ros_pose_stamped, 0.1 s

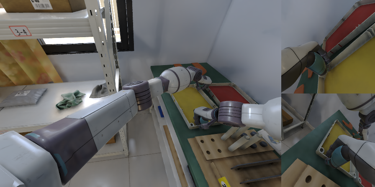R 664 -153 28, 2 -21 -98, 84 54 -10, 0, tips 21 49 153, 30 67 155, 5 67 154. L 1028 -151 29, 37 0 -93, -54 82 -21, 0, tips 21 -48 152, 33 -65 154, 9 -67 154. Base. Head 23 42. Camera 209 32 592, 68 29 -67, 39 -92 0
right_pose: {position: {x: 0.6640, y: -0.1531, z: 0.0277}, orientation: {x: 0.473, y: 0.875, z: -0.087, w: 0.057}}
right_gripper: {position: 0.0000}
right_thumb: {thumb_x: 0.0214, thumb_y: 0.0486, thumb_z: 0.1528}
right_index: {index_x: 0.0298, index_y: 0.0665, index_z: 0.1548}
right_middle: {middle_x: 0.0054, middle_y: 0.0669, middle_z: 0.1541}
left_pose: {position: {x: 1.0281, y: -0.1512, z: 0.0290}, orientation: {x: -0.297, y: 0.936, z: -0.056, w: 0.178}}
left_gripper: {position: 0.0000}
left_thumb: {thumb_x: 0.0214, thumb_y: -0.0476, thumb_z: 0.1522}
left_index: {index_x: 0.0327, index_y: -0.0652, index_z: 0.1536}
left_middle: {middle_x: 0.0088, middle_y: -0.0670, middle_z: 0.1538}
base: {forward: 0.0000, left: 0.0000, turn_left: 0.000}
head: {pan: 0.396, tilt: 0.734}

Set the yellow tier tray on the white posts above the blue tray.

right_pose: {position: {x: 0.6639, y: -0.1531, z: 0.0457}, orientation: {x: 0.472, y: 0.875, z: -0.087, w: 0.057}}
right_gripper: {position: 0.0001}
right_thumb: {thumb_x: 0.0234, thumb_y: 0.0706, thumb_z: 0.1438}
right_index: {index_x: 0.0295, index_y: 0.0505, index_z: 0.1478}
right_middle: {middle_x: 0.0059, middle_y: 0.0620, middle_z: 0.1519}
left_pose: {position: {x: 1.0281, y: -0.1512, z: 0.0470}, orientation: {x: -0.298, y: 0.936, z: -0.057, w: 0.179}}
left_thumb: {thumb_x: 0.0235, thumb_y: -0.0669, thumb_z: 0.1444}
left_index: {index_x: 0.0313, index_y: -0.0573, index_z: 0.1503}
left_middle: {middle_x: 0.0078, middle_y: -0.0560, middle_z: 0.1488}
base: {forward: -0.0001, left: 0.0002, turn_left: 0.000}
head: {pan: 0.398, tilt: 0.734}
